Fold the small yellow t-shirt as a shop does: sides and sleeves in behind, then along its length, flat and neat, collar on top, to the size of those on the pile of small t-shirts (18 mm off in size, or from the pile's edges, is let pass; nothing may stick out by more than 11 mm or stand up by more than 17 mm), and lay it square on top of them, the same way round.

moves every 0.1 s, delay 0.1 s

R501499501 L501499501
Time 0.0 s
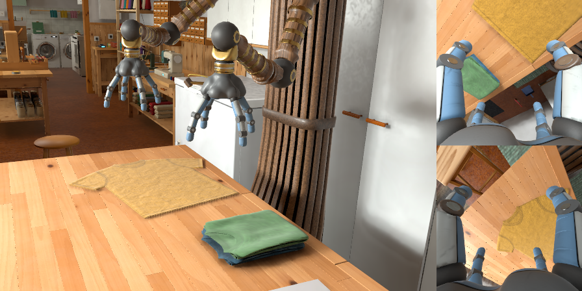C516 R419581697500600500552500415196t500390679i609500679m500609679r391500679e447516798 L506578578500600500448500585195t500610679i610500679m500390679r390500679e562543660

Li503500499r497500499
Li513500495r487500495
Li523500489r477500489
R501500501 Li529500483r471500483
Li523500484r477500484
hold
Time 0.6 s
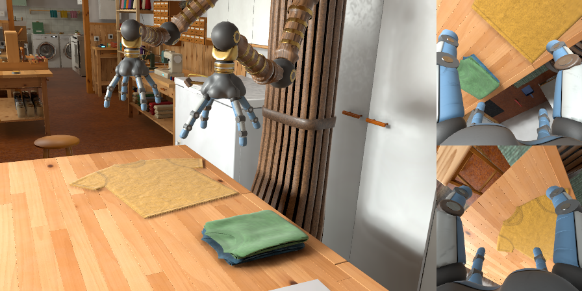C516 R419581697500600500552500415196t500390679i609500679m500609679r391500679e447516798 L506578578500600500448500585195t500610679i639500663m500390679r361500663e562543660

Li507500494r493500494
hold
hold
Ri503500499r497500499
Ri513500494r487500494
Ri523500489r477500489
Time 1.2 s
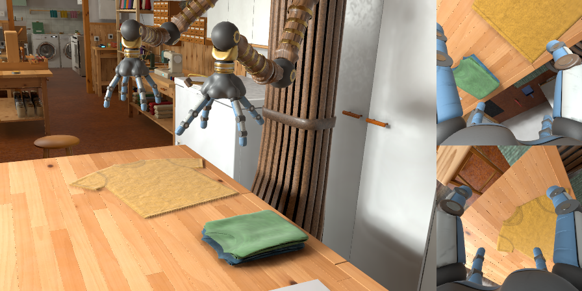C516 R419581697500600500552500415196t500390679i613500678m500609679r387500678e447516798 L506578578500600500448500585195t500610679i646500657m500390679r354500657e562543660

Ri526500486r474500486
Ri522500486r478500486
Ri515500488r485500488
hold
Ri505500496r495500496
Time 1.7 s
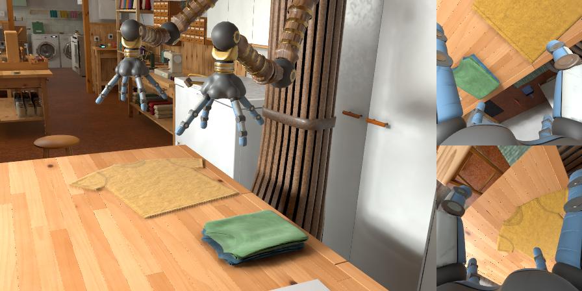C516 R419581697500600500552500415196t500390679i644500659m500609679r356500659e447516798 L506578578500600500448500585195t500610679i646500657m500390679r354500657e562543660

Rt500501500 Lt500499500m500501500
Rt500506500m500494500 L501500501t500494500m500506500
R502500500500499500500t500511500m500489500 L501500502500501500500t500488500m500512500
R503501500500497500500t500511500m500489500 L501501503500503500500t500489500m500512500
R503502500500495500500t500509500m500489500 L500502503500504500500t500491500m500511500
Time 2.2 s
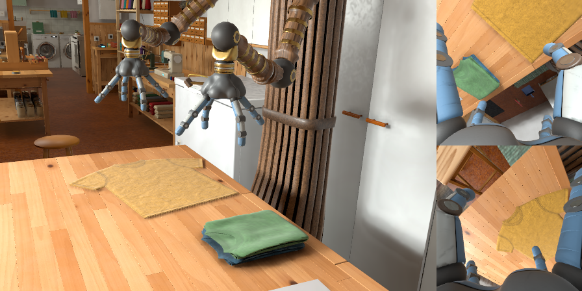C516 R419581697500600500554500416179t500401679i646500657m500599679r354500657e447516798 L506579578500600500450500586178t500599679i646500657m500402679r354500657e562543660

R504503499500493500500t500506500m500489500 L500504504500506500500t500494500m500511500
R506504498500492500500t500505500m500489500 L500505505500508500500t500495500m500511500
R508505498500490500500t500505500m500489500 L501506506500510500500t500495500m500511500
R508506498499488500500t500507500m500489500 L500506507500511500500t500493500m500511500
R509507497499487500500t500508500m500489500 L500507508500513501500t500492500m500511500
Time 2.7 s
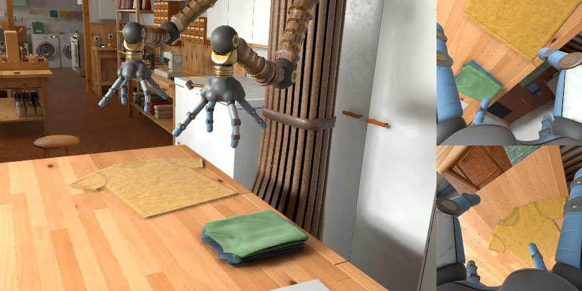C516 R422584696500600500568500427153t500411679i646500657m500583679r354500657e446516797 L506582581500600500464500593152t500589679i646500657m500418679r354500657e564544661

R510507497500486500500t500508500m500489500 L500507509500514501500t500492500m500511500
R510507497500485500500t500508500m500489500 L500508509500514500500t500492500m500512500
R509507496500485500500t500508500m500489500 L500509509500514500500t500492500m500512500
R509507496500485500500t500508500m500488500 L500509508500514500500t500492500m500512500
R510507497500485500500t500508500m500488500 L500508508500514500500t500492500m500512500
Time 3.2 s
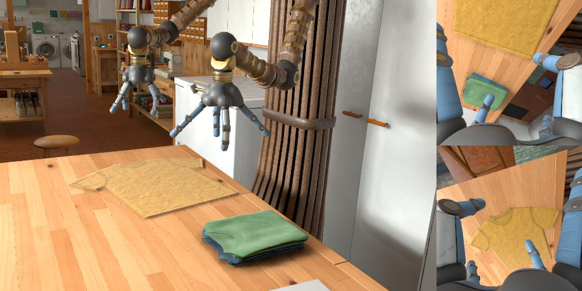C516 R427588693500600500586500449124t500424679i646500657m500566679r354500657e445515796 L505587585500600500491500600122t500576679i646500657m500435679r354500657e567546665

R510508497499485500500t500508500m500488500 L500508509500514500500t500492500m500512500
R510508496499485500500t500510500m500487500 L500508509500514500500t500489500m500512500
R510507497500485500500t500511500m500487500e495494494 L500508509500513501500t500488500m500513500
R510507496500485500500t500512500m500487500 L500508508500513501500t500488500m500513500
R510507496500485500500t500512500m500487500 L500509508500514500500t500487500m500513500
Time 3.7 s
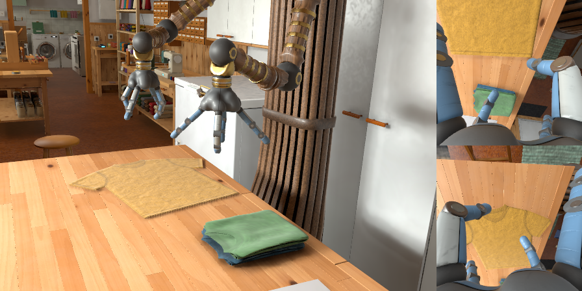C516 R432593691500600500597500476089t500439679i646500657m500548679r354500657e444513794 L505591589500600500517500598087t500560679i646500657m500453679r354500657e569547668

R510507496499485500500t500513500m500494500 L500509509500514500500t500487500m500506500
R510508497499485500500t500513499m500494499 L499508509500514500500t500487500m500505500
R510508497500485500500t500513499 L499508508500514500500t500487500
R510507496500486500500t500501499m500496499 L500508509500514500500t500497499i499500501m500508498r501500501
R510507496500486500500t500505498i498500502m500487496r502500502 L500508509500514500500t500490496i495500504m500518493r504500503
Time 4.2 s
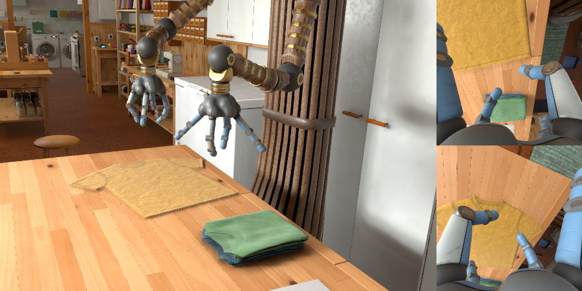C516 R437597688500600500600500504062t500457678i646500657m500538679r354500657e443512791 L504596594500600501544499590059t500541679i646500657m500463679r354500657e572548670

R509507497500486500500t500502500i499500500m500499500r501500500 L500508508500513500500t500497499i499500500m500502499r501500500
R508507497499486500500t500503501m500502501 L500508508500513501500t500491498i497500502m500506497r502500501
R508506497499487500500t500502501i501500499r499500499 L500507507500512501500t500501502i503500497m500490504r497500498
R507504498500490500500t500503501 L500505507500510500500i503500498
R506504498500492500500t500507497i503500497m500490496r497500497 L500504506500508500500m500492503
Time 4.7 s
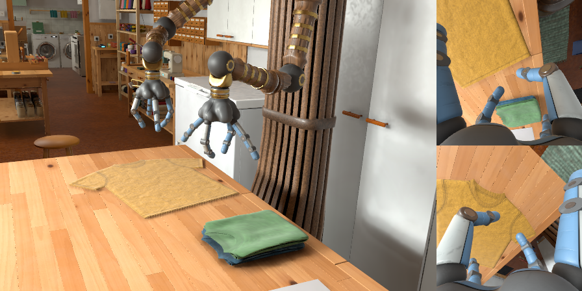C516 R441601686500600500596500529058t500460679i642500661m500537679r358500661e442510789 L504601597500600501563500577052t500537678i645500658m500466678r354500658e574549673

R505503499500493500500t500513494i498500501m500479491r502500501 L500504504500506500500
R504502500500495500500t500500501i505500496m500502501r495500496 L501503503500504500500
R503501500500497500500t500496503i503500497r497500497 L501501502499503500500
Ri507500493r493500493 L501500502
hold
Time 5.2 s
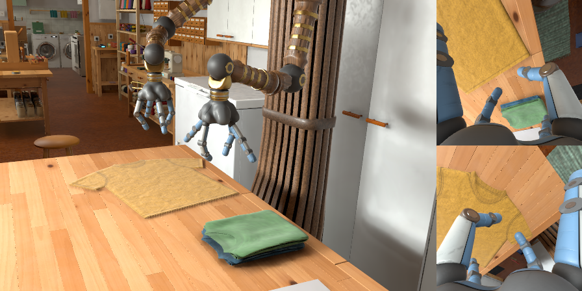C516 R442602686500600500593500537053t500463679i640500663m500536679r360500663e442510788 L504602598500600500569500572056t500538679i646500657m500462679r354500658e574549674

Ri505500496r495500496
Rm500501500r492500493
Rr495500496
Ri504500496r497500497
hold
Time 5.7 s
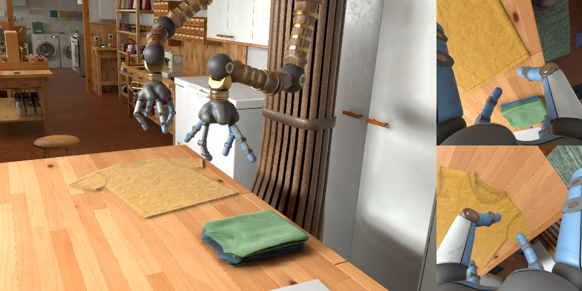C516 R442602686500600500593500536056t500462679i644500660m500538679r355500658e442510788 L504602598500600500569500572056t500538679i646500657m500462679r354500658e574549674

L501499502
R501499502i504500496
L501499501
hold
hold
R501502500499499500500 L501501501
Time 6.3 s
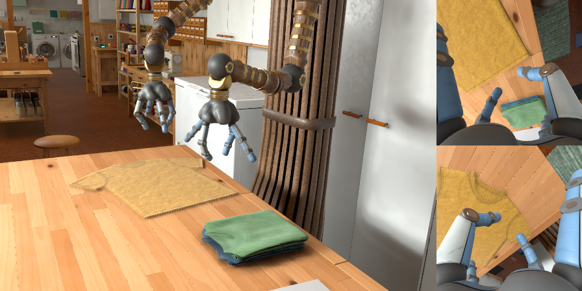C516 R442602686500600500593500536056t500462679i642500661m500538679r354500658e442510788 L504602599500600500569500572056t500538679i646500657m500462679r354500658e575549674

R501504500499498500500 L501504501500501500500
R501508500500497500500 L501509500500502500500
R500513500500496500500 L501513500500503500500
R500518500500495501500 L501517500500504500500
R500520499500494501500 L501519500500505501500
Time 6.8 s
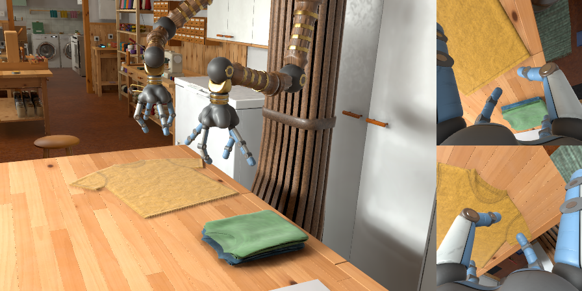C516 R442608685500600500591500542056t500462679i643500661m500538679r354500658e443511787 L504608598500600500572500569056t500538679i646500657m500462679r354500658e575549674

R500520499500493500500 L501521500500505501500
R500520500499493500500 L501521501500505500500
R500521500499493501500e502501492 L501521501500505500500
R500521500500493501500 L501520500500505500500
R500521501500494500500 L501520500500505500500
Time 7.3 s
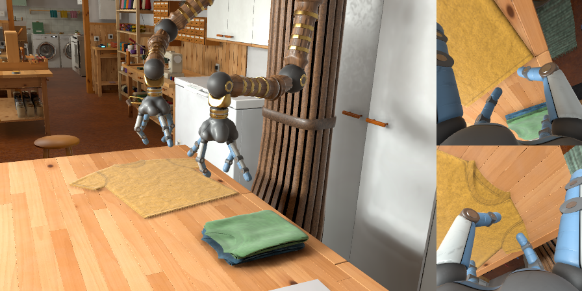C516 R442619685500600500585500553056t500462679i643500661m500538679r354500658e445512782 L504619598500600501578499563056t500538679i646500657m500462679r354500658e575549674

R501521501499495500500 L501521501499504501500
R501521501499497500500 L501521501499502501500
R501520501 L501520501500501500500
R501517501 L501517501
R501514501 L501514501
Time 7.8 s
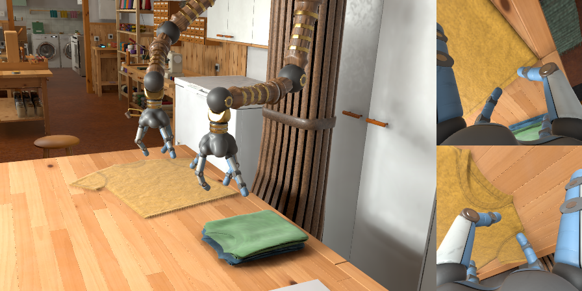C516 R442630685501600500581500558056t500462679i643500661m500538679r354500658e448516779 L504630598500600501581499558056t500538679i646500657m500462679r354500658e575549674

R501510501 L500509501
R500506501 L500505501
R500502501
L501500501
hold
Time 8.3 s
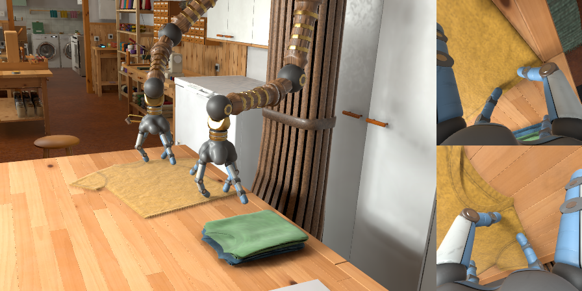C516 R442634684500600500581500558056t500462679i643500661m500538679r354500658e450517778 L504634598500600501581499558056t500538679i646500657m500462679r354500658e574549674

hold
hold
R501500501 L500500501
R501501501 L500501501
hold
R500500501 L501500501
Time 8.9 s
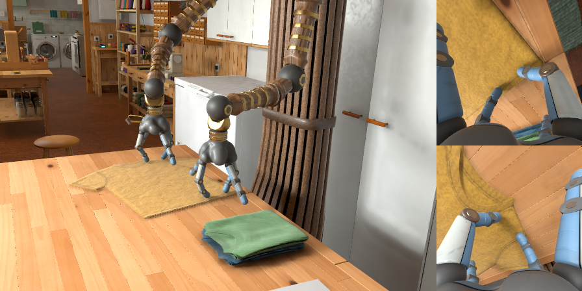C516 R442635684500600500581500558056t500462679i643500661m500538679r354500658e450517778 L504635598500600501581499558056t500538679i646500657m500462679r354500658e574549674

R500501501 L501501501
hold
hold
R501500501 L501500501
R501501501 L501501501
hold
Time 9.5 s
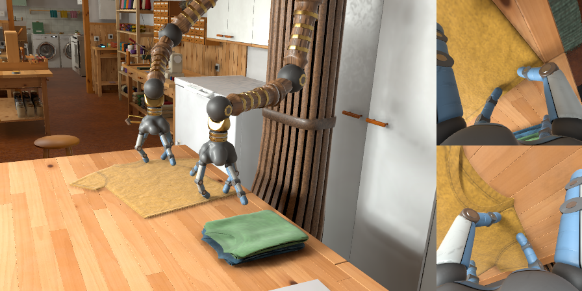C516 R442635685500600500581500558056t500462679i643500661m500538679r354500658e450517778 L504635598500600501581500558056t500538679i646500657m500462679r354500658e574549674

hold
L501501501
R501501501
R501502501 L501501501
hold
L501502501
hold
hold
Rm500501500
R501502501
hold
Rt500499500
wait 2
Rm500501501
Rt500501500i503500497m500498500r501500501
Rt500505499i501500499m500493498r505500504
Rt500508497i496500503m500489496r508500506
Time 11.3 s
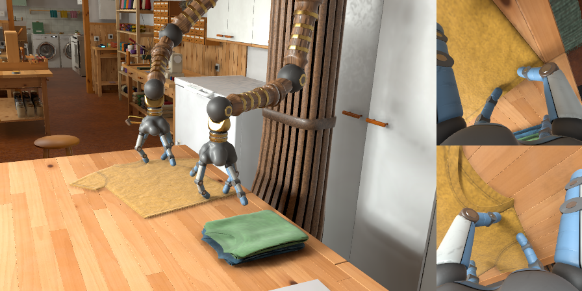C516 R442636685500600499581500558055t500463678i642500661m500537678r355500658e450518777 L504635598500600501581500558056t500538679i646500657m500462679r354500658e574549674

Rt500506498i493500506m500491497r508500506
Rt500502499i493500505m500497499r508500506 Lm499499501
Rt500499501i497500502m500502501r508500506
Rt500498502i501500499m500504502r507500505
Rt500498502i500500499m500504502
